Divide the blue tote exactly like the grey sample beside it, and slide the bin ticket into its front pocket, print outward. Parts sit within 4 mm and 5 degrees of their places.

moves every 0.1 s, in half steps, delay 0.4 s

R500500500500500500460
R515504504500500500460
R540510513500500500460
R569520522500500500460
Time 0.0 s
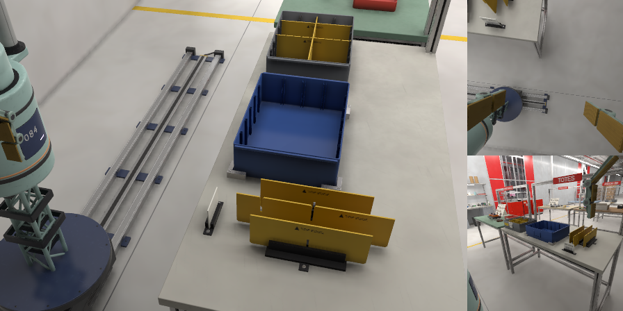C541 R388655406500600500475500403176e348497490

R592526529500500500460
R605528531500500500460
R609528533500498498460
R609528531500498498460
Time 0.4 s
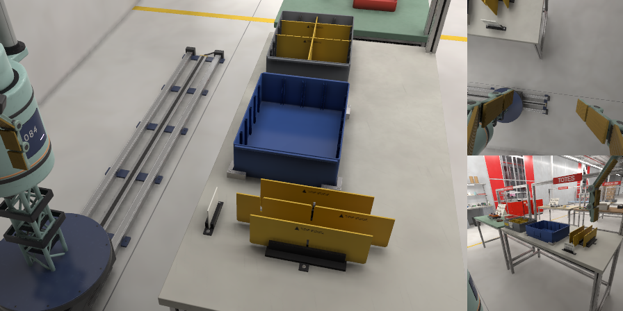C541 R395657409500600500475500403135e352498490

R607528531500500496460
R609530533501500496463
R607528533
R609530533
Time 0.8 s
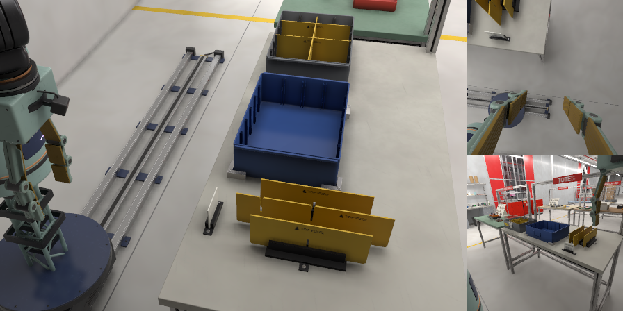C541 R415662415499600500476499403084e362501489

R609528533
R607528533
R609528533500498496500
R609530533
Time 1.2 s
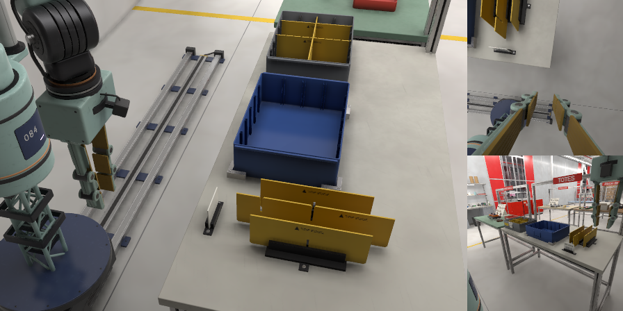C541 R437668422498600500475500403040e376507488

R609530531
R607530531
R607530531
R609528533
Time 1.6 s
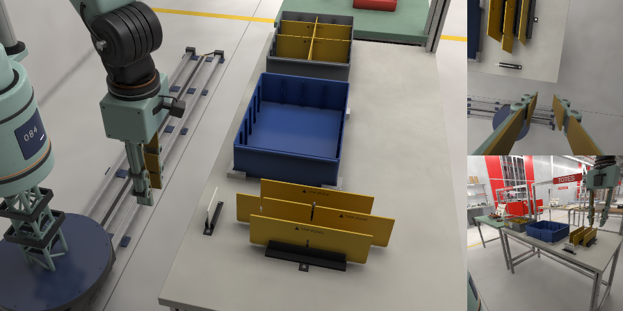C541 R459674429498600500476499403040e391514489

R609528533
R607530533
R607530531
R609530531
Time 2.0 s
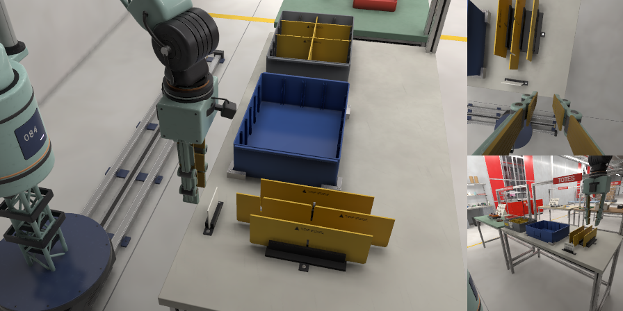C541 R482680436498600500476499403040e405522490

R609530531
R609528531
R609530531499498494500
R604528529
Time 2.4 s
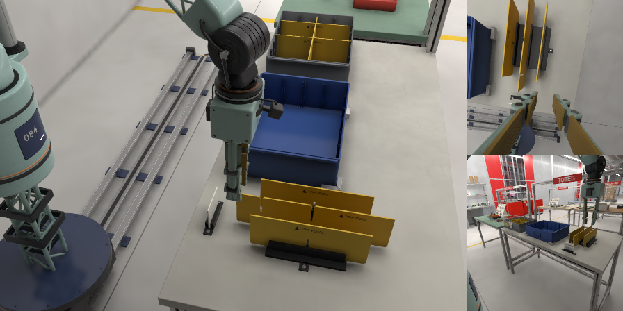C541 R504686444498600500476500403040e420533493

R598526528
R579522522
R558516515
R533508508
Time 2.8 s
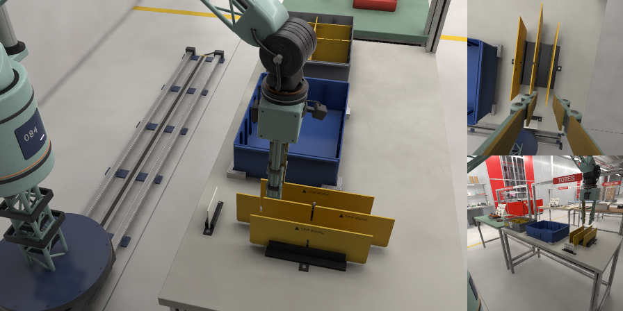C541 R526692451498600500477500403040e434547495

R514502502
hold
hold
R502504500
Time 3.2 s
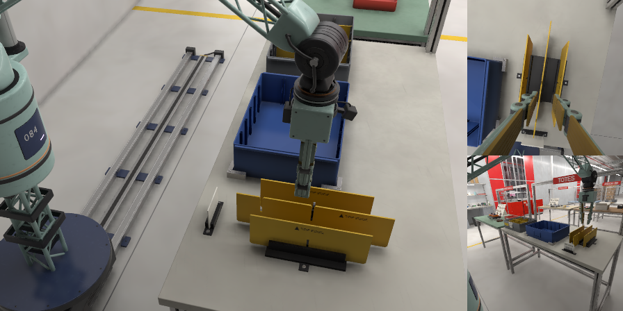C541 R541696455498600500477499403040e445559498

R512520503
R525538505
R531560506
R527570507500502500500
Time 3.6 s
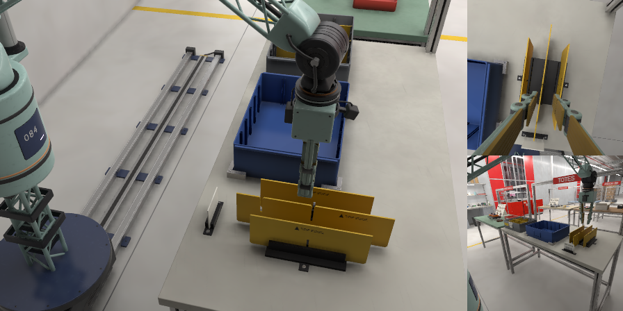C541 R542696456500600500477500403040e445560498

R516574502
R506568499
R500554498
R498540500
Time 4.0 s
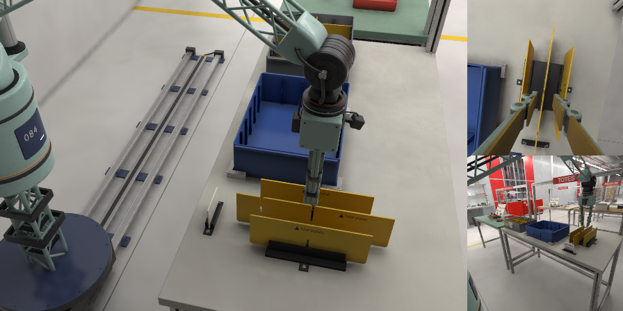C541 R547706457499600500477500403040e449566498

R500520500
hold
hold
hold
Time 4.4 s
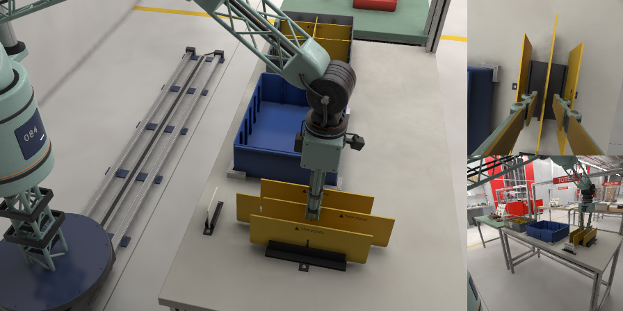C541 R548719457499600500476500403040e454576497

R500500500500500500460
hold
hold
hold
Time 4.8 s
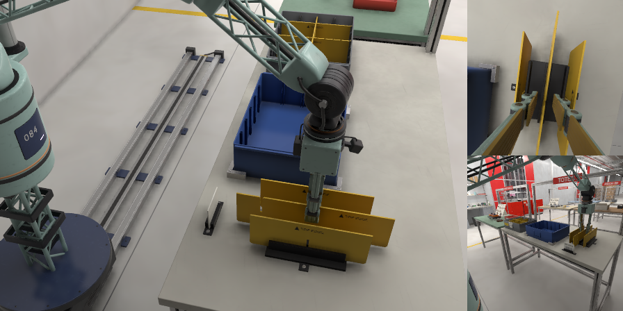C541 R548720457500600500476500403040e454577497

hold
hold
hold
hold
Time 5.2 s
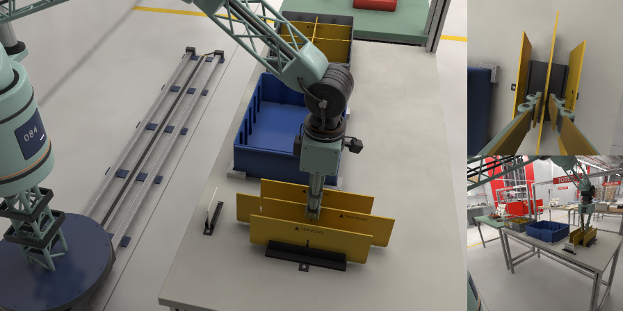C541 R548720457500600500476500403013e454577497

R500486500
R500462500
R500430500
R500404500
R498394502500502500500
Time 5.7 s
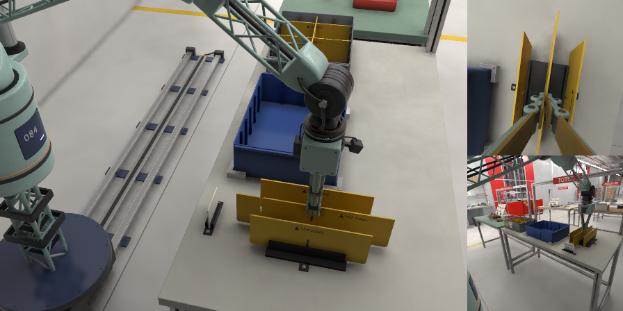C541 R548720457500600500476500403003e454577497

R499394504500504502500
R500408518500512502500
R501428540502524502500
R500452563500534502500
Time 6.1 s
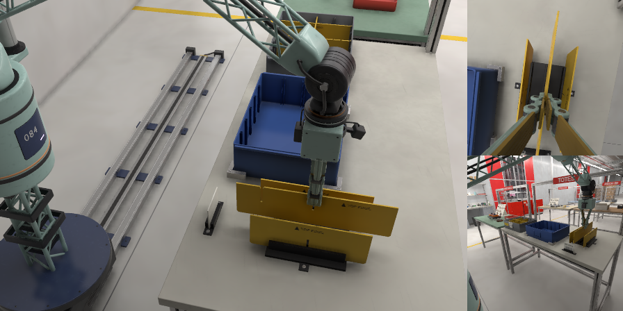C541 R548708457501600500476500403003e451569498

R499472577500538502500
R502488584500538502500
R501496587502536502500
R500498585502536502500
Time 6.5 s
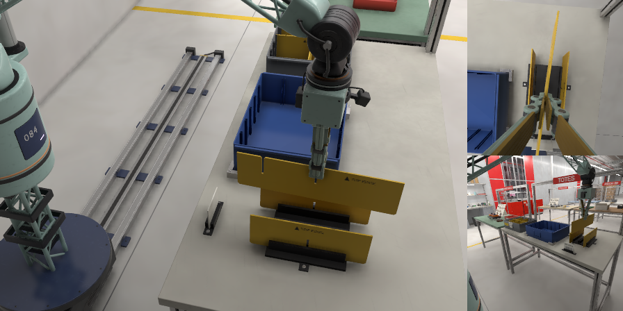C541 R548689461501600500467500406003e446559502

R500498585502536502500
R498498585502538502500
R501500587502538502500
R498498585502536502500
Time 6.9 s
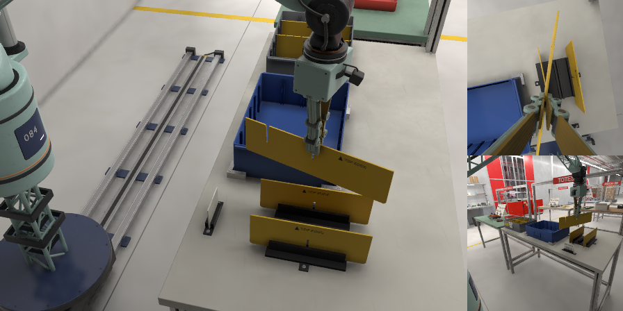C541 R548685478500600499442499419003e445552512

R500498585502536500500
R500498585502536500500
R500498585502536500500
R500500585502536502500
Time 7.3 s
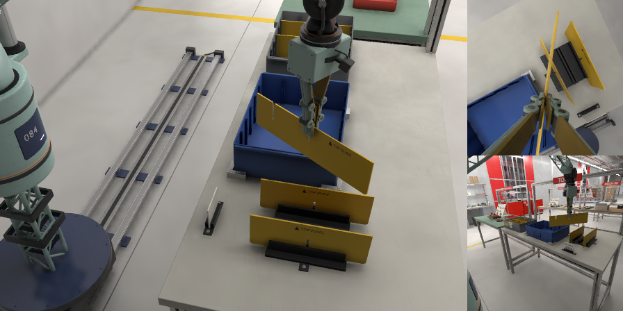C541 R548685496500600499421499438003e445548522

R500500585502538502500
R501498587502538502500
R498498585502536500500
R498498585502536500500
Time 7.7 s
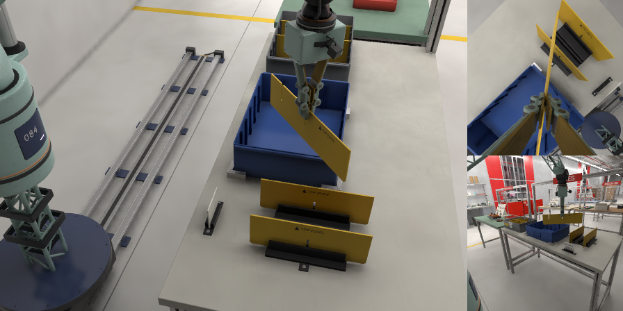C541 R548685514500600500408500462003e445545532

R500500585502536500500
R500504585502536502500
R500510583502536502500
R500518566502530502500
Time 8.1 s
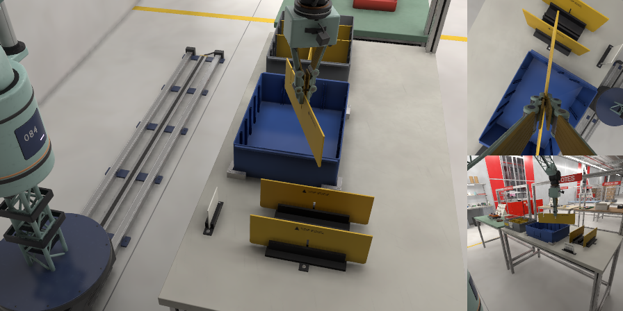C541 R547685531499600500401499489003e445543542

R499524542502518500500
R500522520502506500500
R499510506
hold
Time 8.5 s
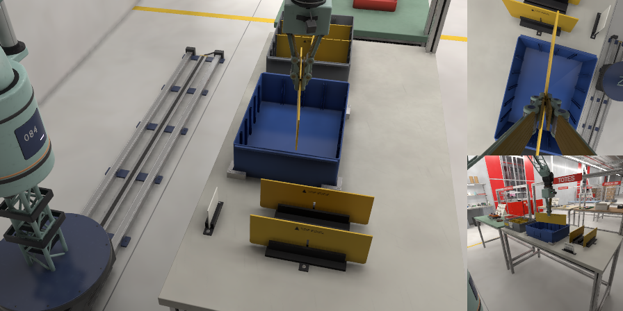C541 R547686549499600500401499516003e445543551

R500498500
hold
hold
R500508500498502500500
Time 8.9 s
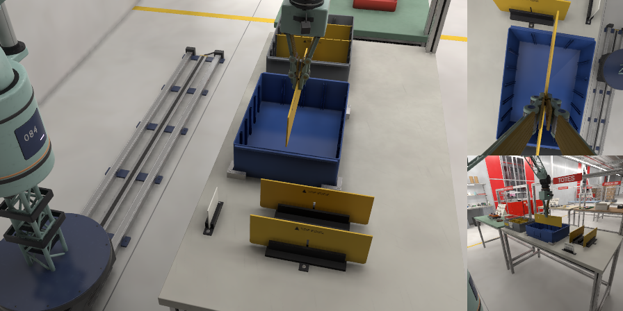C541 R547690555499600500403499524003e447545554

R502516502
R502524502
R500528500
R500530500
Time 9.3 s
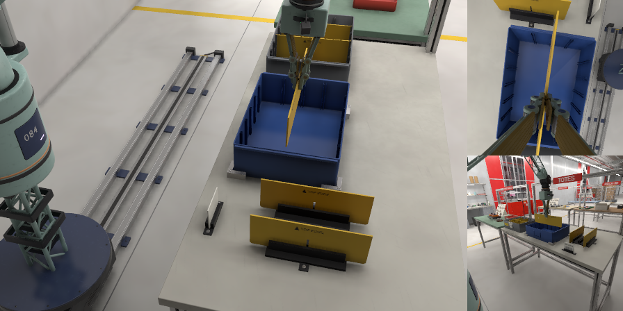C541 R547690555499600501403499524003e447545554

R500534500
R500542500
R500552500
R500560500
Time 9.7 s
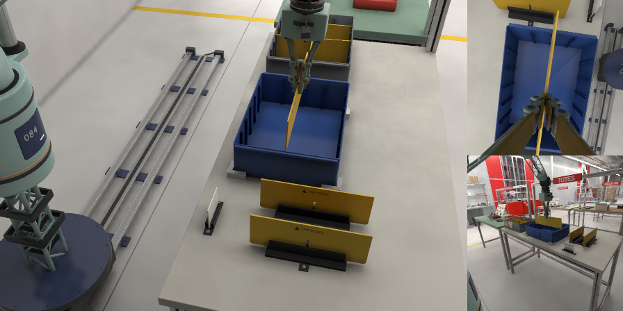C541 R547694555498600500403499525003e449547555

R500560500
R500560500
R500558500
R500550500
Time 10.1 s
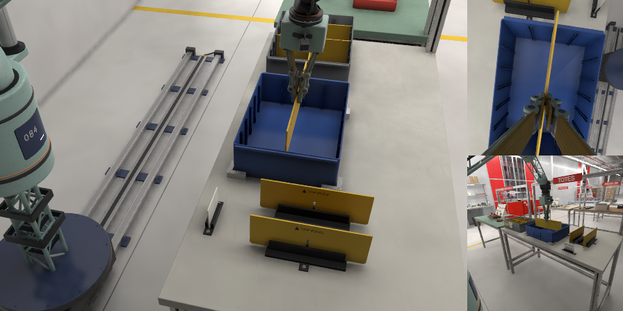C541 R547703555498600500403498525003e452552555

R500538500
R500520500
hold
hold
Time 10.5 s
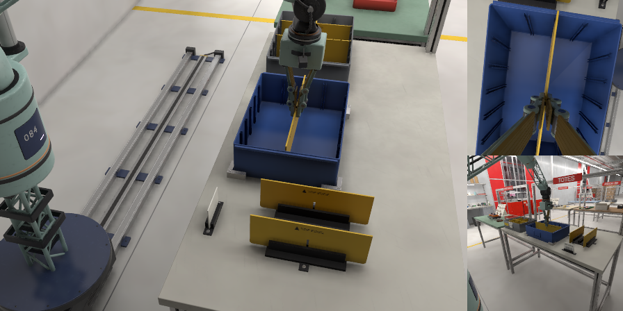C541 R547716555498600500403498525003e456559555

R500504500500500500534
hold
hold
hold
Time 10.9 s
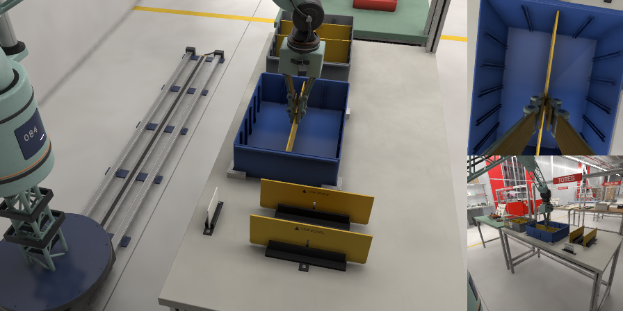C541 R547721555499600500403499525003e458561555

hold
hold
hold
hold
R500486500
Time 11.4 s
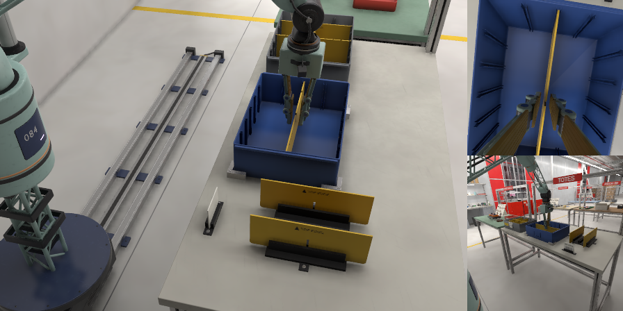C541 R547722555499600500403499525030e458562555

R500462500
R500438496500496500500
R501426488500490500500
R503434473500480500500
R507448455500470502500
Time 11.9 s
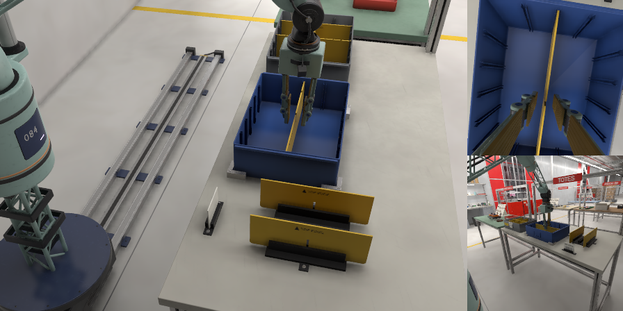C541 R547721555499600500403499525040e458561555

R507466439500464502500
R509482428500462502500
R509490426500462500500
R511500426500462500500
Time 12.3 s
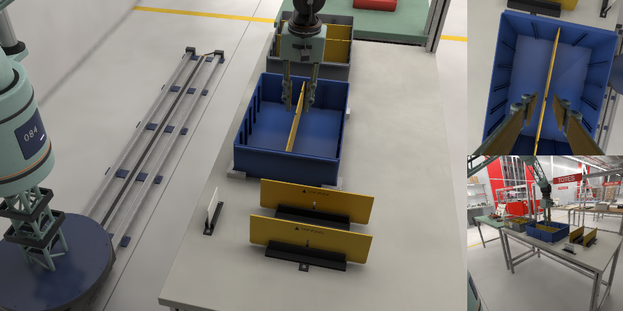C541 R548707553500600500401500517040e453553553

R509500426500462500500
R509498424500464500500
R509500424498464500500
R509502424498464500500
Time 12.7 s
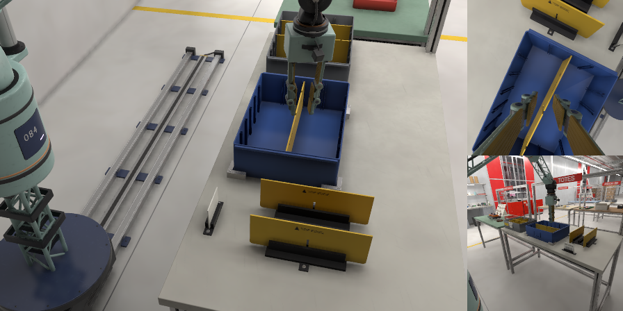C541 R549702539499600500401499490040e452552545

R507502429500462498500
R509500426500462498500
R509500426498464498500
R511502426498464498500
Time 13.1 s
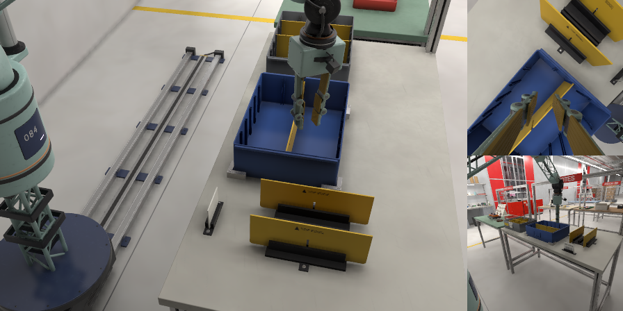C541 R552702523499600501407499463040e453555536

R507502427498464498500
R509500424498464498500
R509500426500462498500
R511500426500462500500
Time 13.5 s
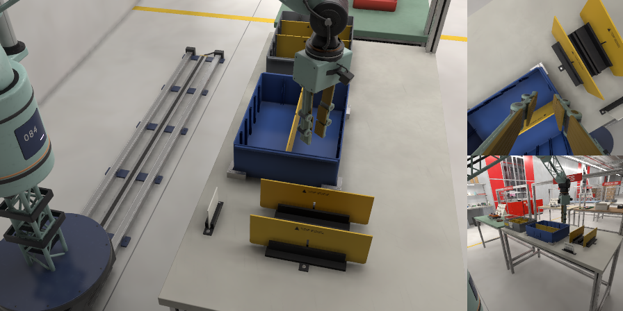C541 R554702508499600501421500439040e454559527

R509506426498464500500
R509510426498464498500
R508520431498464498500
R507536439500466498500
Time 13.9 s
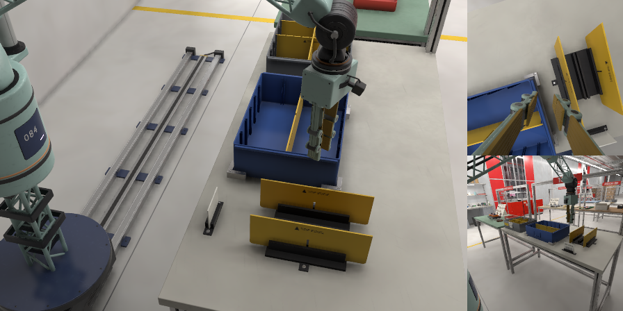C541 R556702492499600501440500420040e454563518

R507554457498474498500
R502564480
R501562496
R500554500498500498500
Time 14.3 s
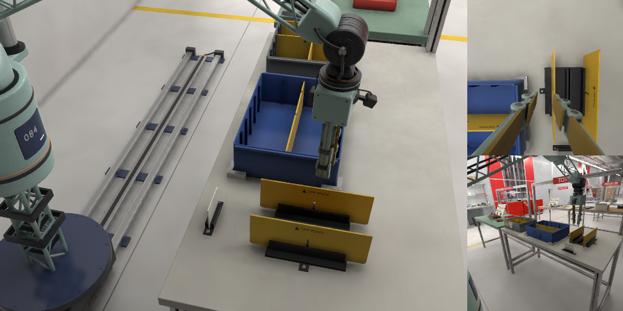C541 R558704477499600501464500407040e456571510

R500534500
hold
hold
R500500500
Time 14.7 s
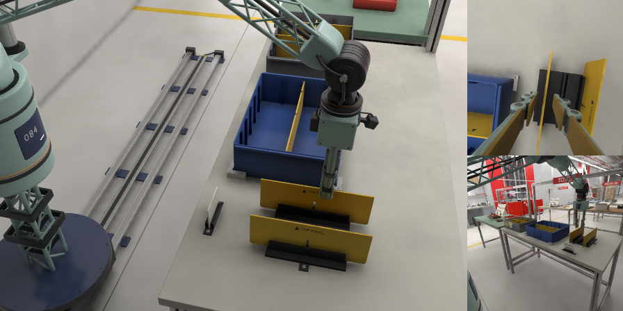C541 R558716471499600500476500403040e459580506

hold
R500502500500500500460
hold
hold
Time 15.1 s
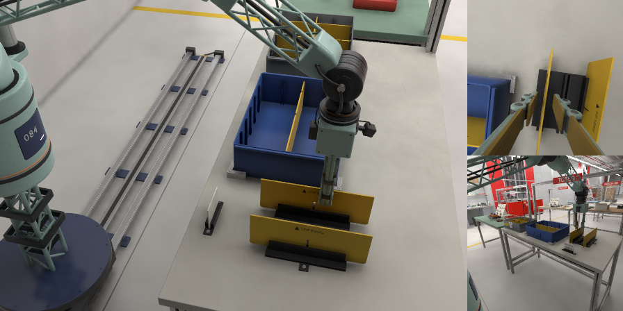C541 R559720471500600500476500403040e460581505

hold
hold
hold
hold
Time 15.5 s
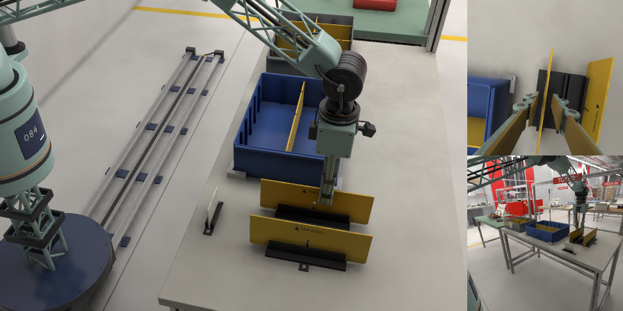C541 R559720471500600500476500403027e460581505

hold
R500486500
R500462500
R500430500
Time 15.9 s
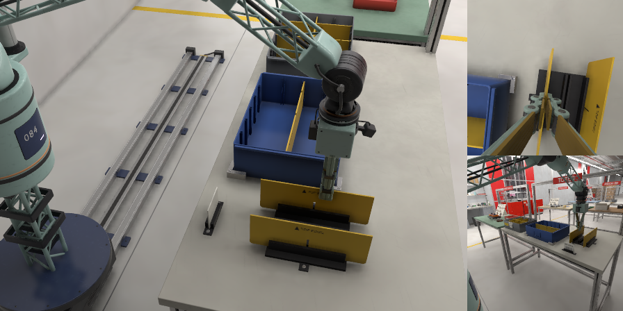C541 R559720471500600500476500403003e460581505

R500404500
R498394502
R499390506
R501402526
R503420558
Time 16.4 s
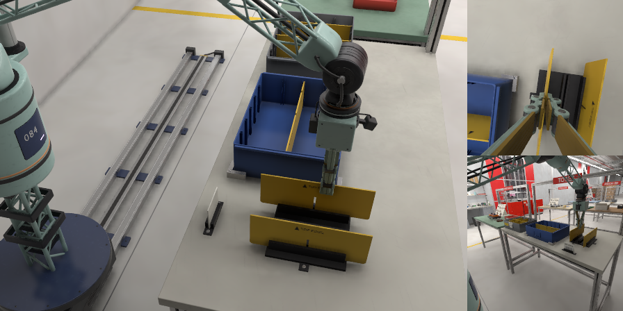C541 R559713471500600500476500403003e458577506

R505450588
R505476604
R505494610
R505500610
